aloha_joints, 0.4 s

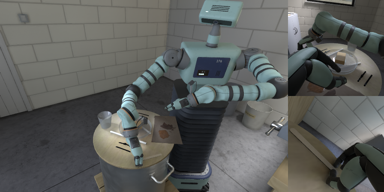R joints 27 49 -2 84 81 -80 8, 553 -410 847, 0 0 -100, 94 33 0, 1, tips 15 28 91, 16 47 92, 5 37 62. L joints 89 13 -82 94 71 -28 88, 316 -269 967, -55 -53 -64, -69 72 0, 6, tips 13 -26 105, 13 -52 105, 6 -37 62. Torso joints 238. Camera 962 -388 1387, -87 0 -48, -2 100 2
[1.559, 0.224, -1.427, 1.633, 1.243, -0.485, 1.540, 0.08, 0.013, -0.026, 0.105, 0.013, -0.052, 0.105, 0.006, -0.037, 0.062, 0.478, 0.857, -0.031, 1.469, 1.414, -1.398, 0.135, 0.02, 0.015, 0.028, 0.091, 0.016, 0.047, 0.092, 0.005, 0.037, 0.062, 0.238]

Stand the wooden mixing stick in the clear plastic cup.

[1.559, 0.224, -1.427, 1.634, 1.243, -0.485, 1.541, 0.08, 0.013, -0.026, 0.105, 0.013, -0.052, 0.105, 0.006, -0.037, 0.061, 0.481, 0.864, -0.032, 1.476, 1.420, -1.407, 0.145, 0.00, 0.015, 0.033, 0.088, 0.016, 0.045, 0.090, 0.005, 0.037, 0.058, 0.238]
